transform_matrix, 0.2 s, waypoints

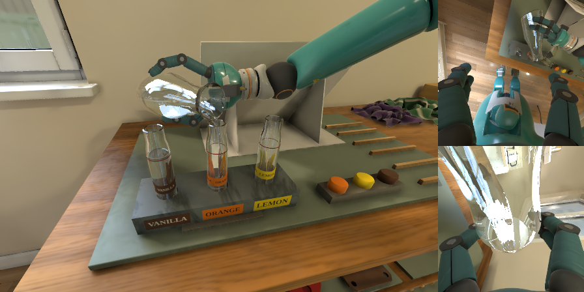R 538 -101 191, 30 95 -7, 11 4 99, 70, tips 0 -47 145, 12 39 146, -12 41 147. L 440 -22 428, 1 0 -100, 0 -100 0, 126, tips 0 75 145, 12 -74 147, -12 -74 147. Base. Head -27 31. Camera 189 -41 279, 76 -39 -52, -45 -89 0
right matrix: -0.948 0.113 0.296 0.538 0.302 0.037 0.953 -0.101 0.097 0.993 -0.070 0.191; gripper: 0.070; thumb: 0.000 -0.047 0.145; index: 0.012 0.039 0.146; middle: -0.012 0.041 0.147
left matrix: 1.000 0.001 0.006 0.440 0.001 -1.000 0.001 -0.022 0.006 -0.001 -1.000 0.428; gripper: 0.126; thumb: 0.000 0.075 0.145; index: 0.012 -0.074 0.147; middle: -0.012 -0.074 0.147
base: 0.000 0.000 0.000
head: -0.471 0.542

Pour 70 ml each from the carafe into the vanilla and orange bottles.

right matrix: -0.948 0.114 0.296 0.538 0.301 0.035 0.953 -0.101 0.098 0.993 -0.067 0.193; gripper: 0.055; thumb: 0.000 -0.015 0.139; index: 0.012 0.016 0.142; middle: -0.012 0.016 0.142
left matrix: 1.000 0.000 0.006 0.440 0.000 -1.000 0.001 -0.022 0.006 -0.001 -1.000 0.428
